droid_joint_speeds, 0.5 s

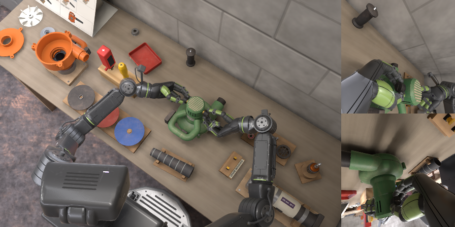R joints 55 27 -50 65 113 -88 140, 519 -37 145, 7 100 -1, -60 3 -80, 16, tips 16 32 124, 23 62 124, 6 63 125, -10 40 65, -22 39 59. L joints 21 28 -19 93 87 -51 59, 523 75 146, -7 -100 0, -87 6 49, 15, tips 14 -32 123, 24 -62 124, 6 -62 124, -10 -40 63, -21 -39 57. Torso joints 450. Base. Camera 92 -218 1363, 27 23 -93, 55 -83 -5

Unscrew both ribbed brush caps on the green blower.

[-0.43, 0.36, 0.09, 0.97, -0.88, 1.11, -0.80, 1.00, 0.000, 0.013, -0.007, -0.001, -0.009, -0.003, -0.001, -0.009, -0.004, 0.000, 0.000, -0.008, 0.001, 0.001, -0.005, 0.67, 0.01, -0.35, -0.48, 0.17, -1.07, 1.58, 0.99, -0.002, 0.022, 0.016, 0.000, -0.011, 0.005, 0.000, -0.011, 0.007, 0.000, -0.001, -0.007, -0.001, -0.001, -0.008, -0.002, 0.000, 0.000, 0.000]
